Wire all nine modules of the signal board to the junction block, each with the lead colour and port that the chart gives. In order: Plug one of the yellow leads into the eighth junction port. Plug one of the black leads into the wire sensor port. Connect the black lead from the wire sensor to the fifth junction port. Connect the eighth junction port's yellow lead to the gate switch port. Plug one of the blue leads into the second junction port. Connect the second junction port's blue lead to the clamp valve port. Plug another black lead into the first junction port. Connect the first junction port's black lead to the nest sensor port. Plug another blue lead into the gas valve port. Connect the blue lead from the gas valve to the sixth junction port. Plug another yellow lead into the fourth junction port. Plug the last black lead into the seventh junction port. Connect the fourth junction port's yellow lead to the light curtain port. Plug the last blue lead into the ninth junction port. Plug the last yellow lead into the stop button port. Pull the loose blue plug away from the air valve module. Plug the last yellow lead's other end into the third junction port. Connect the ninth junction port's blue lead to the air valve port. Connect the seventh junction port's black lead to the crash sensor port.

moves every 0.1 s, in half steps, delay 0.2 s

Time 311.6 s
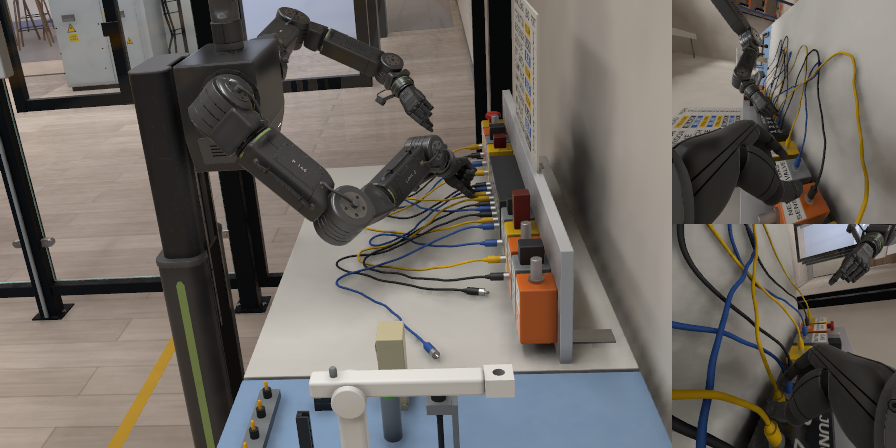C522 R563662683563578495512497599011t513522604i513556605m506536562r492533556l482532550e488637604 L549642764563577490512503599019t513482605i513438606m505464562r492466556l482468550e460574798

hold
R494500499
hold
hold
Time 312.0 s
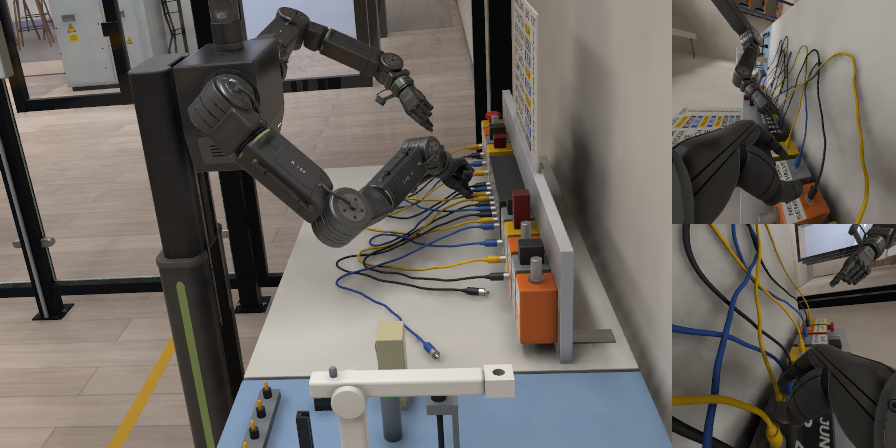C522 R561662683564577495512497599011t513522604i513556605m506536562r492533556l482532550e487638604 L549642764563577490512503599019t513482605i513438606m505464562r492466556l482468550e460574798

hold
R500500498t500503500i500496500
Rt500505500i500495500
Ri501495500
Rt500504500i501494500
Rt500504500i501495500
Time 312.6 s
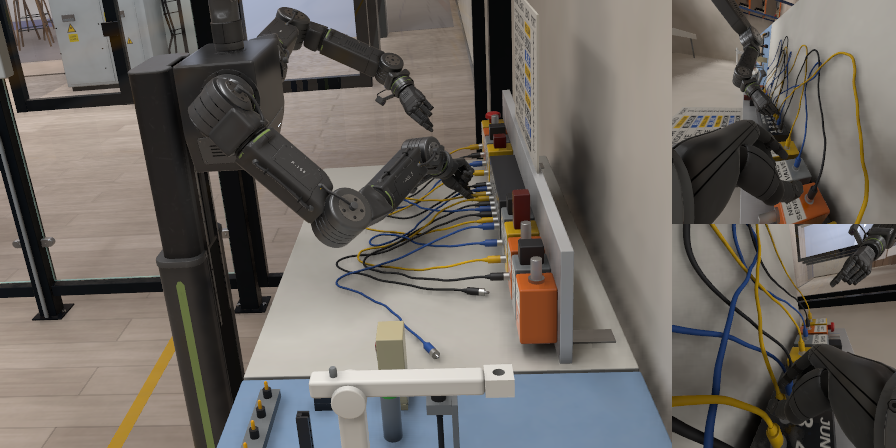C522 R562662683564577495512497599006t513525604i513553606m506536562r492533556l482532550e487638604 L549642764563577490512503599019t513482605i513438606m505464562r492466556l482468550e460574798

Rt499504500i500495500
Rt499504500i500494500
Rt500505500i501494500
Rt500503500i500499499
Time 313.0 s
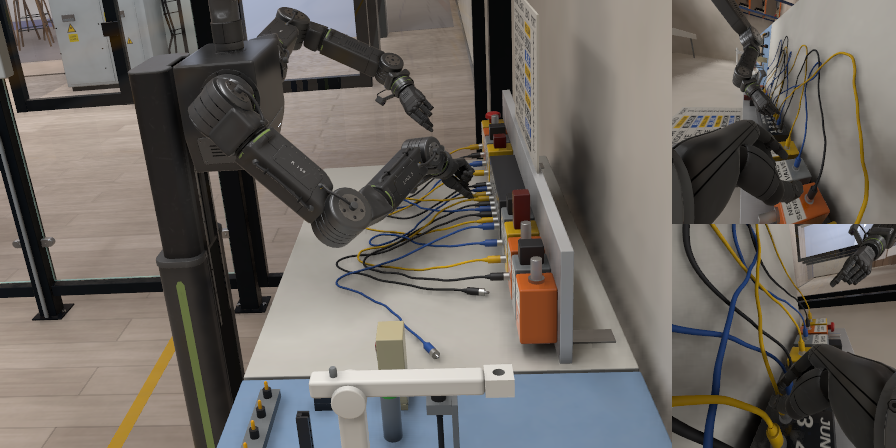C522 R562662683564577495512497599000t513530605i514548606m506537562r492533556l482532550e487638604 L549642764563577490512503599019t513482605i513438606m505464562r492466556l482468550e460574798

Rt501507498i501492497l500500499
Rt501512496i502486495m500500498r500500498l500500498
Rt501515494i503482493m500500497l501500498
R498498500500508500500r500500497l501501498
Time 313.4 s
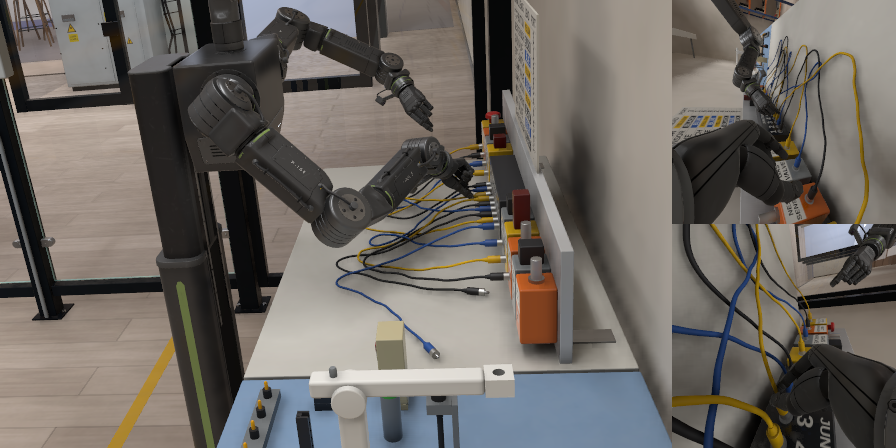C522 R561662683564577495512497599000t513532605i513546606m506537562r492533556l482532550e487638604 L549642764563577490512503599019t513482605i513438606m505464562r492466556l482468550e460574798

R500498504500522500500m500500497l501501498
R503496506500536500500m500500497r500500498
R503494506500546498500t500514495i500485494r500500498l500500498
R505494505500550498500t500516494i500484493m500500497r500500498l500500498
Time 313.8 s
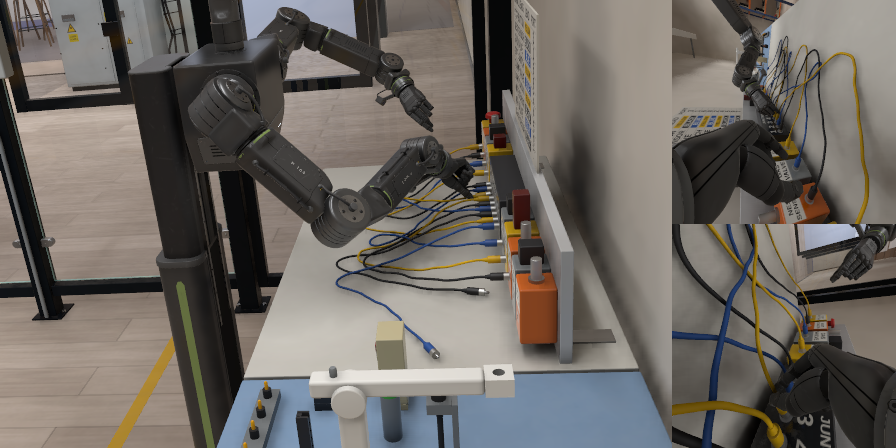C522 R562662683563577491518497598000t514531605i516545606m506537559r492533553l483533547e487639605 L549642764563577490512503599019t513482605i513438606m505464562r492466556l482468550e460574798

R506496503500550498500r500500498
R512498501500542500500i496487494m500500497r500500498l500500498
R522498497i497486494r500500498
R528498495l500501498
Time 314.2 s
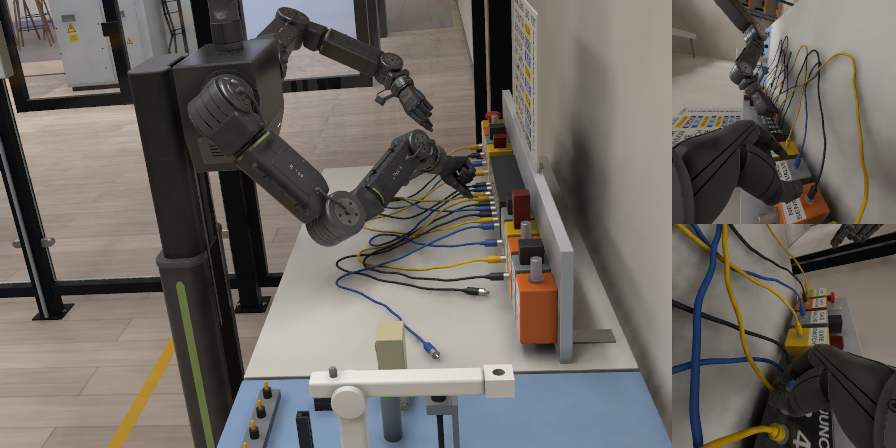C522 R562662684559577475543497590000t514531605i519543606m506537555r492533550l482533545e484643614 L548642764564577490512503599019t513482605i513438606m505464562r492466556l482468550e460574798

R529500491498504498500m500501499r499501499
R521500492498494498500
R513500490500478498500
R505502489500464498500r500501499l500501500
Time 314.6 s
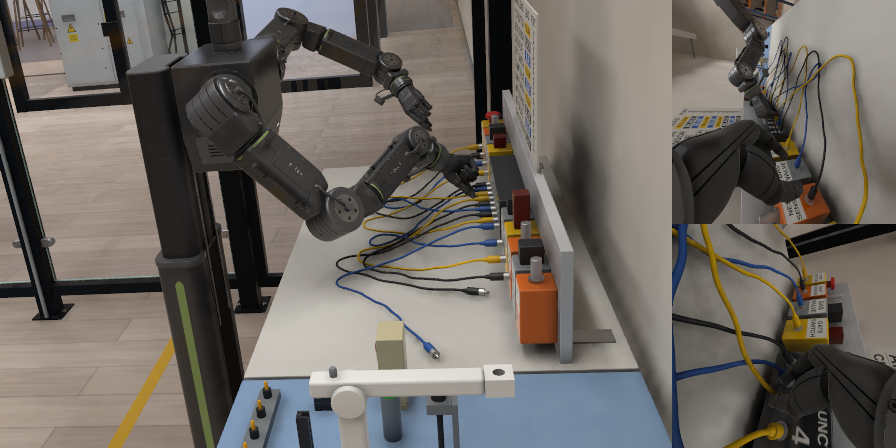C522 R564661684556577470551497586000t514529605i518541605m506537553r492534548l482534543e484642619 L548642764564576490512503599019t513482605i513438606m505464562r492466556l482468550e460574798

R499504488500454498500
R494504487500450498500
R493502489500448500500
R495500489500456500500
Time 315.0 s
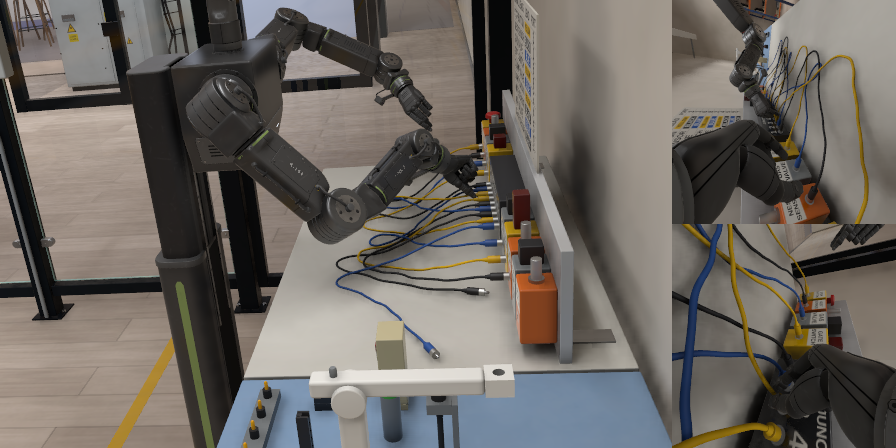C522 R564661683561577480534497594000t513529605i518541605m506538553r492535548l482535543e485641614 L548642764564577490512503599019t513482605i513438606m505464562r492466556l482468550e460574798

R497500492
Rr500501499
hold
hold
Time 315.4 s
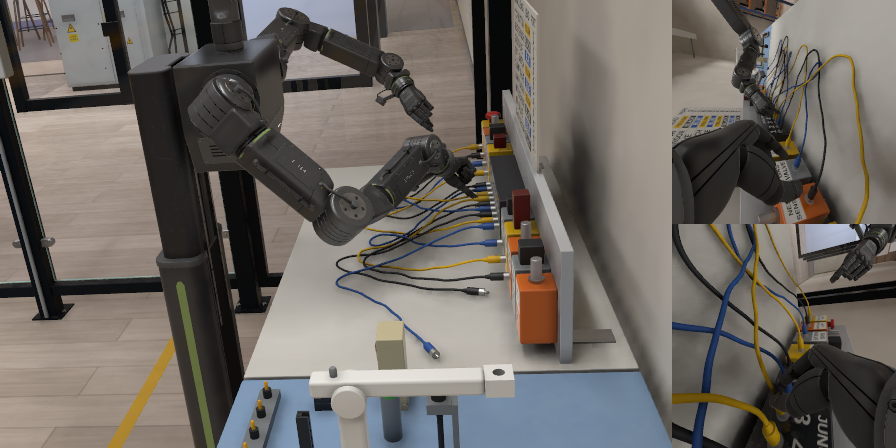C522 R563662683564577494513497599000t513530605i518542605m506538553r492535548l482535543e488638605 L549642764563577490512503599019t513482605i513438606m505464562r492466556l482468550e461574798

hold
R496498496t501514495i498489495r500500501
R492498497t500504498i497499498m500499504r500500503l500500501
R486492498t500492499i497512500m500500506r500498507l500499503
R481486496t502488500i498519501m499499508r500499505l500498504
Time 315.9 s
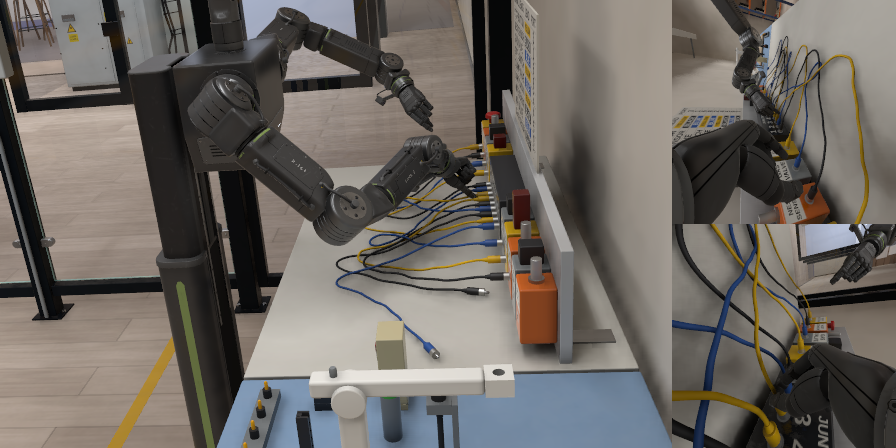C522 R563662683564577494512497599000t513530605i517542605m506538553r492536547l482535543e488638605 L549642764563577490512503599019t513482605i513438606m505464562r492466556l482468550e460574798

R470470481t502486500i498519500r500499502
R463458458500502500500t500492500i498511500m500499503r500500502
R462462420500506500500t500497500i500503499m500500501l500500501
R469478387500508500500i500499500m500500501l500500501
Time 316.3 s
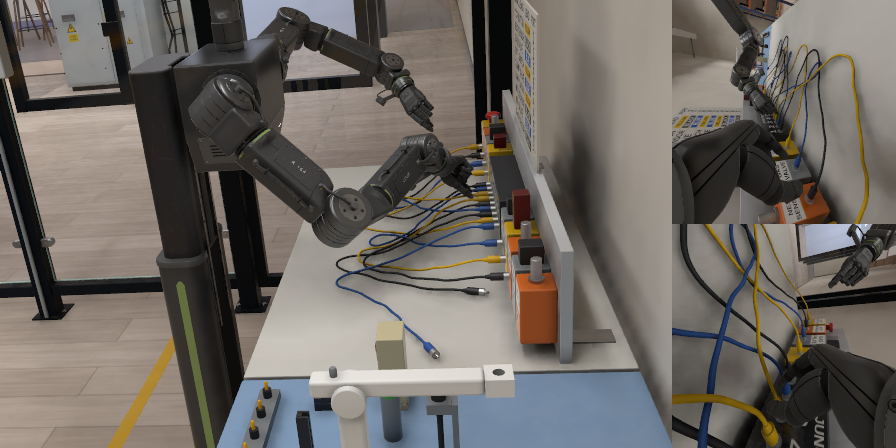C522 R560660682564577494512497599014t513520605i513558606m505536561r492534553l482534547e487638603 L549642764563577490512503599019t513482605i513438606m505464562r492466556l482468550e460574798

R474490364500510500500r500500502l500500501
R475498356500510500500l500500501
R475498352500510500500l501499502
R475500352500510500500
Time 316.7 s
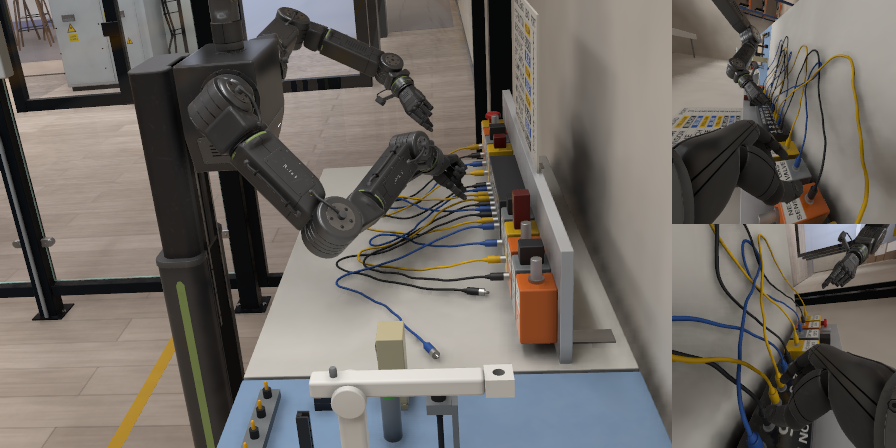C522 R555655667564577492515497599019t513517605i513562605m505536562r492534554l482533548e481638590 L549642764563577490512503599019t513482605i513438606m505464562r492466556l482468550e460574798

R477500352500510500500
R477500352500510500500
R477498352500510500500
R475498354500510500500
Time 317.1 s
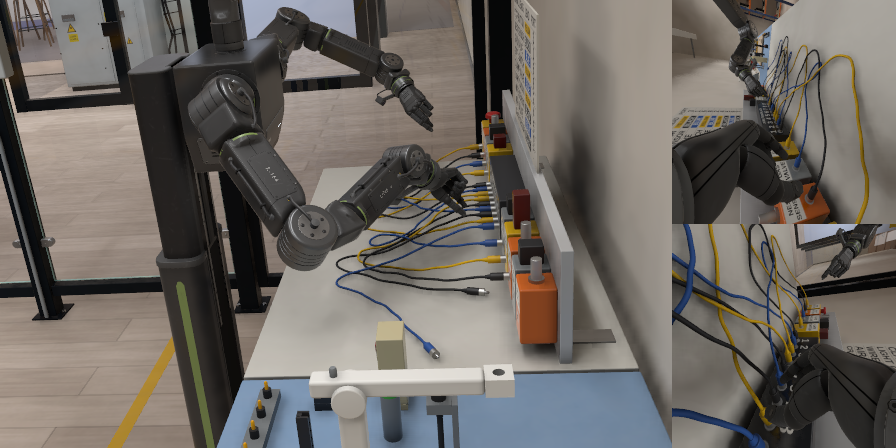C522 R551655643564576489521497598019t513517605i513561606m505536562r492534556l482532550e470634572 L549642764563577490512503599019t513482605i513438606m505464562r492466556l482468550e460574798

R475500354500510500500
R477498354500510500500
R477500354498510502500
R477498354498510500500
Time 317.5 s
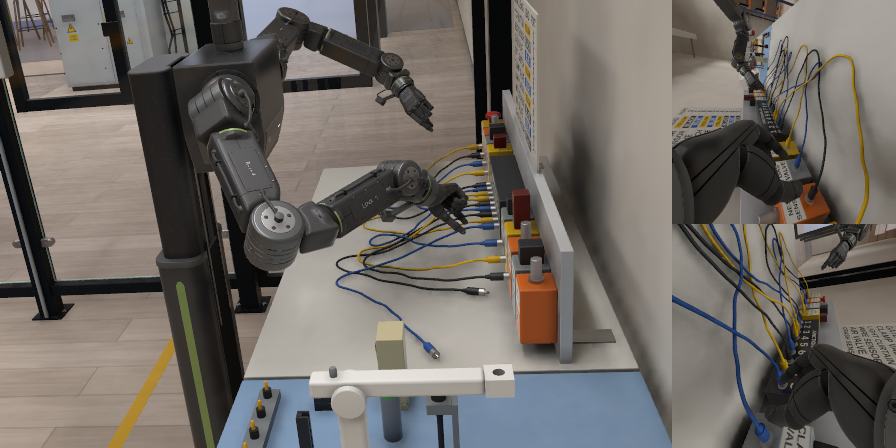C522 R548655620563576486526496596019t513517605i513561606m505536562r492534556l482532550e458624557 L549642764563577490512503599019t513482605i513438606m505464562r492466556l482468550e460574798

R477500354500510500500
R475498354500510500500
R473500354500510500500
R469502359500512500500
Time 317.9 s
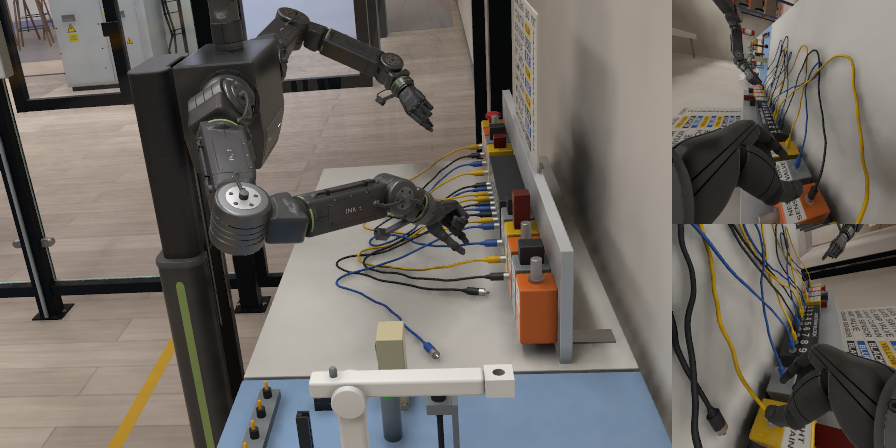C522 R544655596562576482531497595019t513517605i513561606m505536562r492534556l482532550e447610547 L549642764563577490512503599019t513482605i513438606m505464562r492466556l482468550e460574798

R466504377500520500500
R462506398498530500500
R460508418498540500500
R460510432498544500500
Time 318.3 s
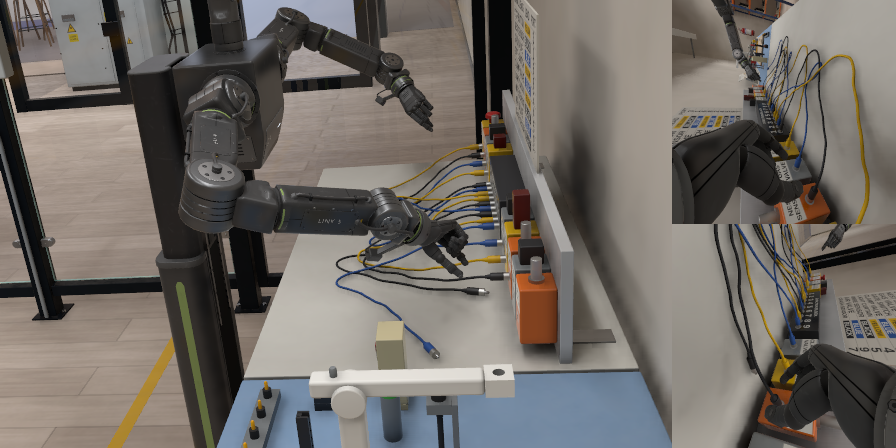C522 R540656573561577478537496593019t513517605i513561606m505536562r492534556l482532550e438598543 L549642764563577490512503599019t513482605i513438606m505464562r492466556l482468550e460574798

R460510446500544500500
R458508455500542500500
R459508456502542500500
R456508453502544500500
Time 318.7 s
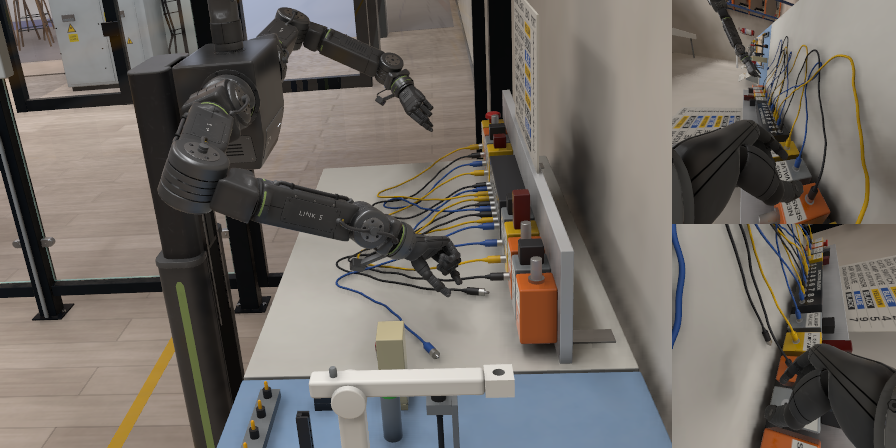C522 R533658560554576464558498582019t513517605i513561606m505536562r492534556l482532550e433589542 L549642764563577490512503599019t513482605i513438606m505464562r492466556l482468550e460574798

R456510449500546498500
R456512451500548498500
R459516456500544498500
R466524468500532498500
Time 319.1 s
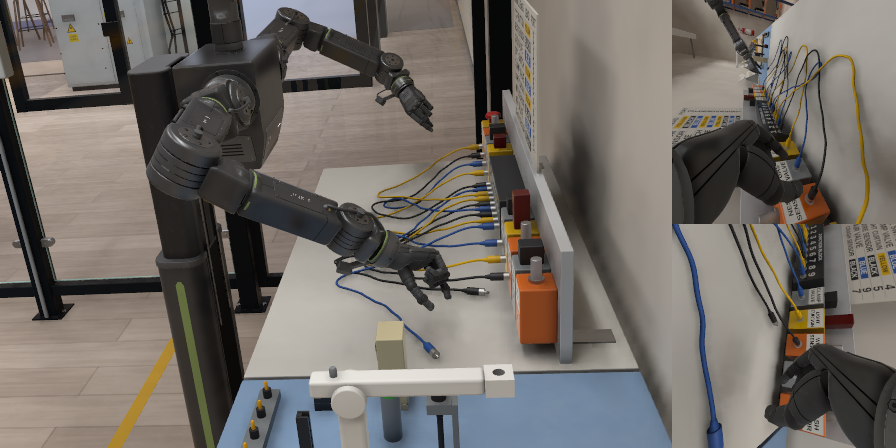C522 R526660552543577453576498565019t513517605i513561606m505536562r492534556l482532550e431583541 L549642764563577490512503599019t513482605i513438606m505464562r492466556l482468550e460574798

R473526479
R482522488500508500500
R489512493500504500500
hold
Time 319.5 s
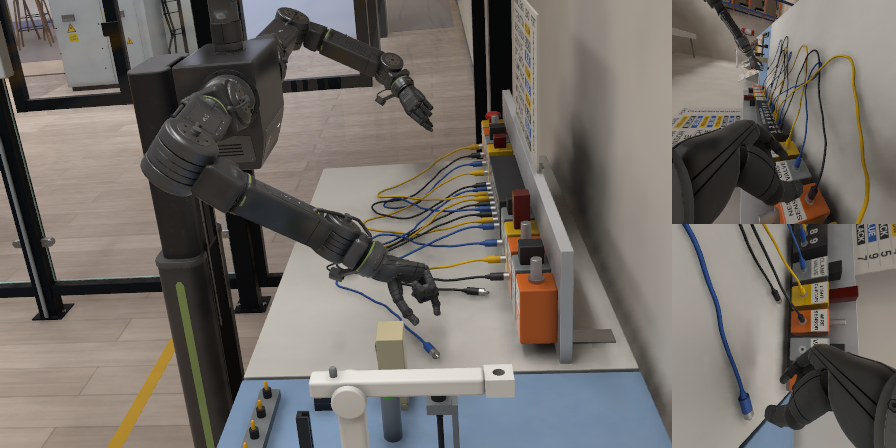C522 R520663546534577445587497549019t513517605i513561606m505536562r492534556l482532550e430582541 L549642764563577490512503599019t513482605i513438606m505464562r492466556l482468550e460574798

R496502500
hold
hold
hold
R498512500t500503500i500497500
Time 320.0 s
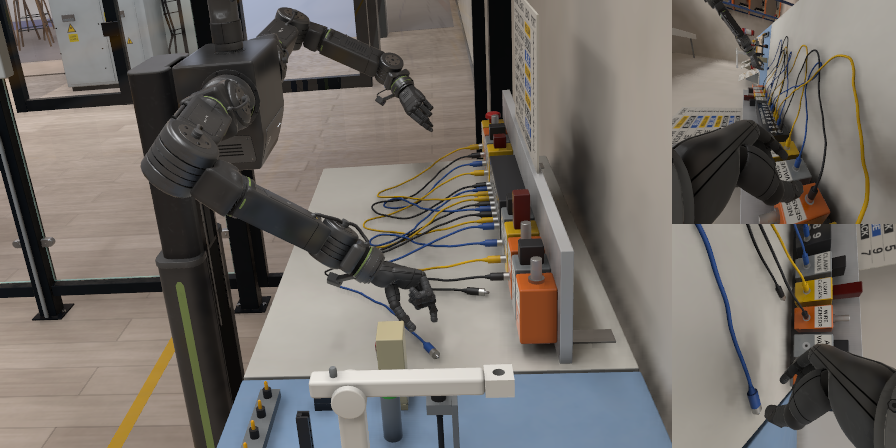C522 R519665545533577445588497548019t513517605i513561606m505536562r492534556l482532550e430583541 L549642764563577490512503599019t513482605i513438606m505464562r492466556l482468550e460574798

R500526500500498500500t500505500i500494500
R500540500t500505500
R500544500t500505500i500494500
R500544502t500505500i500494500
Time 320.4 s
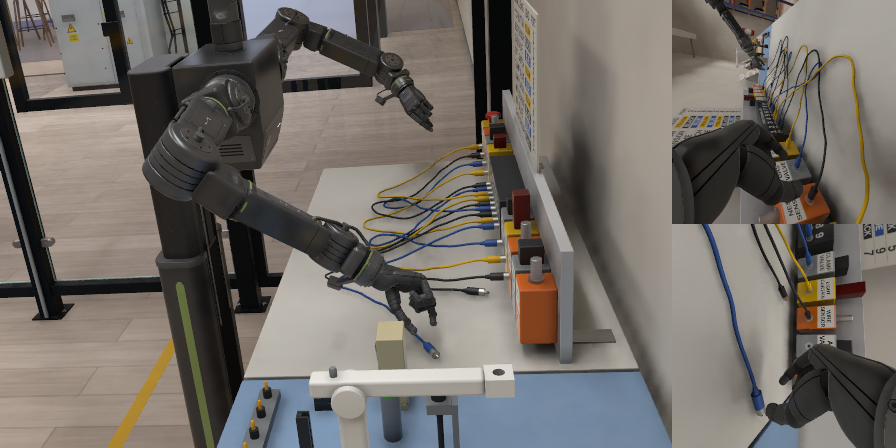C522 R519667545533577445588497548014t513520605i513558606m505536562r492534556l482532550e430584541 L549642764563577490512503599019t513482605i513438606m505464562r492466556l482468550e460574798

R500538502i500494500
R498526502t500504500i501494500
R498512500t500505500i501494500
Ri501494500
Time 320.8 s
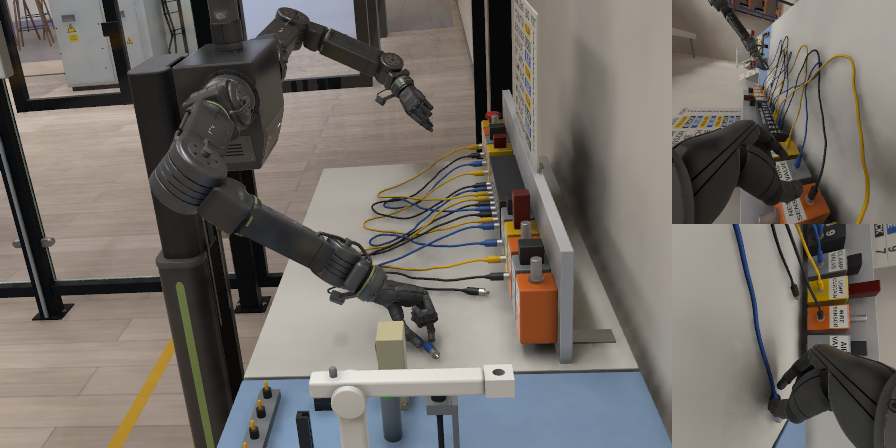C522 R519674545533577445587497548005t513525605i513551606m505536562r492534556l482532550e432590542 L549642764563577490512503599019t513482605i513438606m505464562r492466556l482468550e460574798

Rt501505500i501493499
Rt500505500
Rt500502499 L498498498
Rt501508498i501490497m500500499r500500499
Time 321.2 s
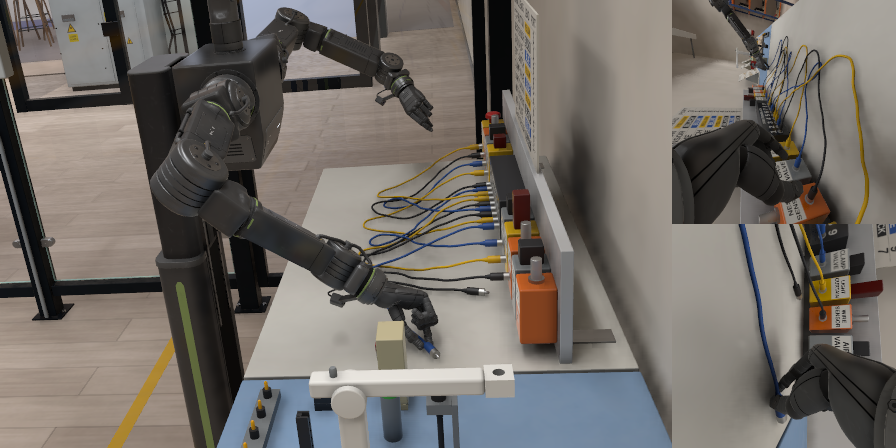C522 R519675545533576445588497548000t512529605i514547606m505536562r492534556l482532550e432591542 L549642764563577490512503599019t513482605i513438606m505464562r492466556l482468550e460574798

Rt502513495i503485494m500500497r500500497l500500498
Rt502516494i503482493l501500498
Rm500500497
R496506500500498502500m500500497r500500498l501500498
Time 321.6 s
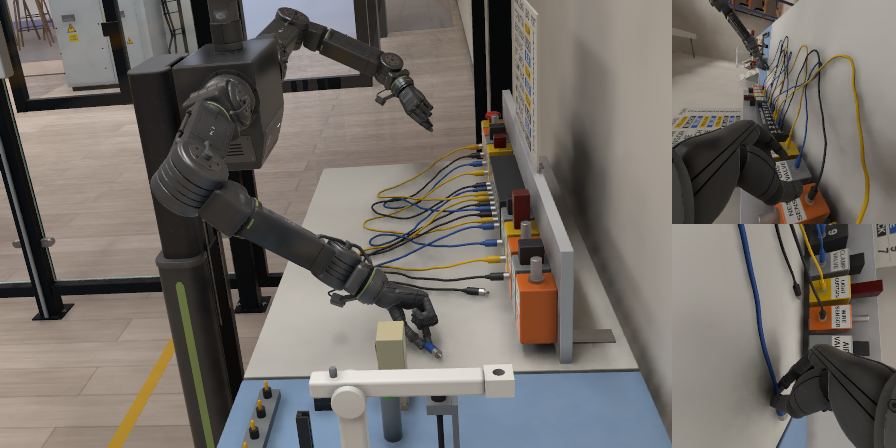C522 R520675545533576445588497548000t513530605i516545606m505536561r492534554l482532549e432591542 L549642764563577490512503599019t513482605i513438606m505464562r492466556l482468550e460574798

Rt502514495r500500498
hold
Rm500500497r500500498l500500498
hold
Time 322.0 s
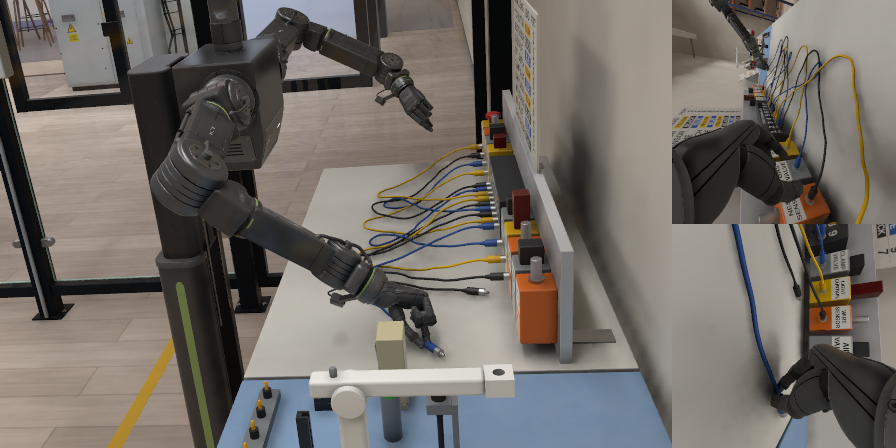C522 R519675545533576445587497549000t512530604i515544606m505536557r492534551l483532547e432591542 L549642764563577490512503599019t513482605i513438606m505464562r492466556l482468550e460574798

Re498506502
Rm500501498r500500498l500501499e492512501 Le500498500
hold
Re488518503
Re484522504
